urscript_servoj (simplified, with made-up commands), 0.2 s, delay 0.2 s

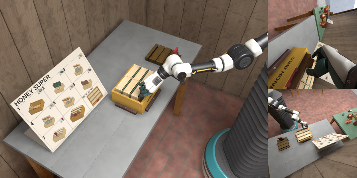R joints 50 -9 41 1 -42 -63, 740 -134 132, 49 -39 -78, 59 80 -3, 29, tips 15 17 125, 15 77 125, 7 43 74, -10 41 65, -22 39 59. Torso joints 402. Base. Camera 898 726 1163, -8 -65 -76, -99 12 0
servoj([0.8803, -0.1637, 0.7229, 0.0142, -0.7268, -1.1068])
rq_move(179)
set_thumb([0.015, 0.017, 0.125])
set_index([0.015, 0.077, 0.125])
set_middle([0.007, 0.043, 0.074])
set_ring([-0.010, 0.041, 0.065])
set_little([-0.022, 0.039, 0.059])
set_torso([0.402])
set_base([0.000, 0.000, 0.0000])

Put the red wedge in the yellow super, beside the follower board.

servoj([0.7868, -0.1273, 1.0283, 0.0665, -0.9457, -1.1381])
rq_move(163)
set_thumb([0.015, 0.011, 0.125])
set_index([0.015, 0.082, 0.125])
set_ring([-0.010, 0.040, 0.066])
set_little([-0.021, 0.039, 0.060])
